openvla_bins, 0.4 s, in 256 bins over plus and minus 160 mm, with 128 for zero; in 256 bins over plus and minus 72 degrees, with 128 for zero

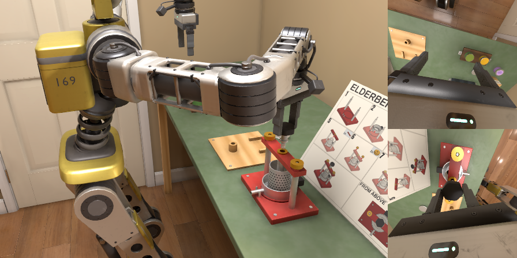R 223 -6 869, 2 88 47, -79 30 -53, 46. L -28 -283 1239, 3 89 46, -28 -44 85, 110. Base. Camera 1417, -3 -89 -46

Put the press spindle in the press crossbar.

128 133 131 127 128 128 84 128 128 128 128 128 128 255 128 128 128
